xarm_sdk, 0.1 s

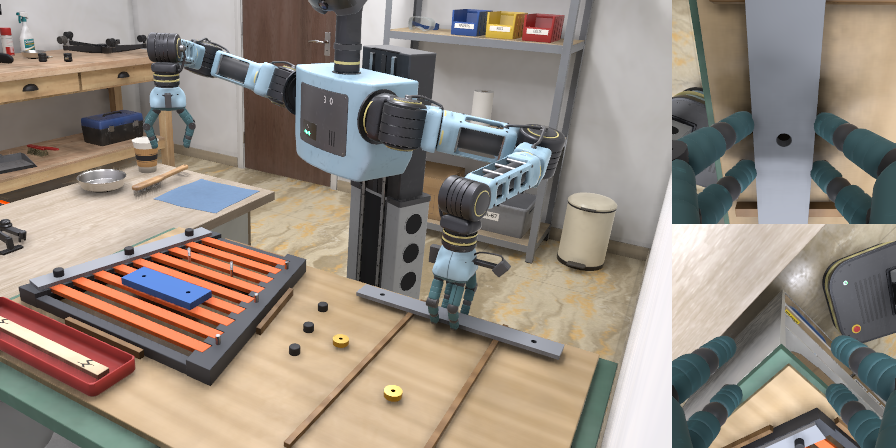R 400 -240 198, 0 0 -100, -94 34 0, 60, tips 19 -38 131, 19 38 131, -19 37 131, -19 -38 131. L 180 525 33, 0 0 -100, 91 41 0, 36, tips 18 26 131, 19 -26 131, -19 -26 131, -19 26 131. Base. Camera 914 1172 587, -54 -75 -38, -82 57 4
right.set_servo_cartesian([400.1, -239.8, 198.2, -179.9, 0.1, -109.9])
right.set_gripper_position(455)
right.move_thumb(18.8, -38.2, 131.5)
right.move_index(18.6, 37.8, 130.9)
right.move_middle(-18.6, 37.4, 131.4)
right.move_ring(-18.6, -37.7, 131.3)
left.set_servo_cartesian([180.3, 524.7, 32.9, 179.9, -0.2, 114.3])
left.set_gripper_position(275)
left.move_thumb(18.4, 26.1, 130.9)
left.move_index(18.6, -26.3, 131.3)
left.move_middle(-18.6, -26.4, 131.1)
left.move_ring(-18.6, 26.3, 130.9)
base.move(0.0, 0.0, 0.0)

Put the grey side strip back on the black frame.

right.set_servo_cartesian([399.9, -240.0, 198.4, -179.9, 0.1, -109.9])
right.move_thumb(18.8, -38.4, 131.5)
right.move_index(18.6, 37.6, 131.6)
right.move_middle(-18.6, 37.8, 131.4)
right.move_ring(-18.6, -38.0, 131.3)
left.set_servo_cartesian([180.8, 524.8, 44.9, 179.9, -0.2, 114.0])
left.set_gripper_position(145)
left.move_thumb(18.4, 10.1, 125.4)
left.move_index(18.6, -0.7, 121.8)
left.move_middle(-18.6, -1.6, 122.1)
left.move_ring(-18.6, 2.5, 122.0)
